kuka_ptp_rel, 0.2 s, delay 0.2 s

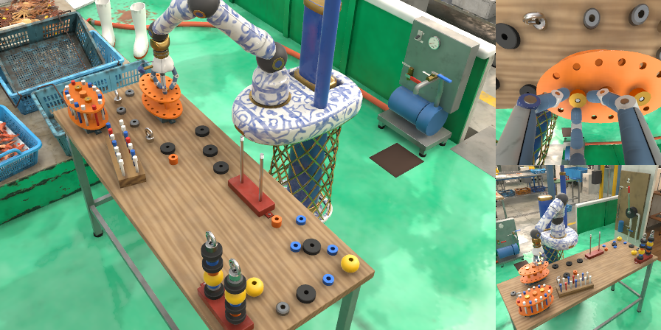R joints 10 41 -52 112 43 48 36, 334 -330 152, 0 -1 -100, -51 -86 1, 31, tips 0 -24 146, 17 13 144, -22 9 147. Torso joints 578. Base. Camera 1097 1301 1326, -44 -60 -67, -82 58 1

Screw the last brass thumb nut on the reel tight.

PTP_REL {A1 2.52, A2 -2.12, A3 3.42, A4 0.09, A5 -3.38, A6 -1.55, A7 -12.72}
GRIP(32.3)
